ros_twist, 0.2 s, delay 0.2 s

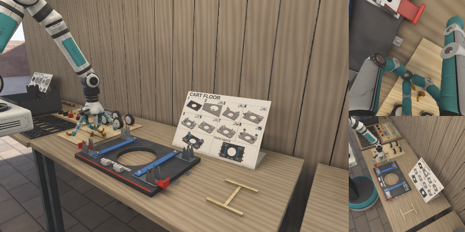R 453 -54 82, 0 1 -100, 45 90 1, 17, tips 0 -16 133, 101 -33 139, 10 13 132, -10 14 133, -94 -30 142. Base. Camera -150 -1007 464, 77 57 -28, 60 -80 1

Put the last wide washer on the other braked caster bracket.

twist: {linear: {x: -0.097, y: -0.272, z: -0.004}, angular: {x: 0.01, y: 0.00, z: -0.14}}
gripper: {position: 0.003}
thumb: {thumb_x: 0.000, thumb_y: 0.000, thumb_z: 0.000}
index: {index_x: 0.000, index_y: 0.000, index_z: 0.000}
middle: {middle_x: 0.000, middle_y: 0.000, middle_z: 0.000}
ring: {ring_x: 0.000, ring_y: 0.000, ring_z: 0.000}
little: {little_x: 0.000, little_y: 0.000, little_z: 0.000}
cmd_vel: {linear: {x: 0.000, y: 0.000}, angular: {z: 0.00}}
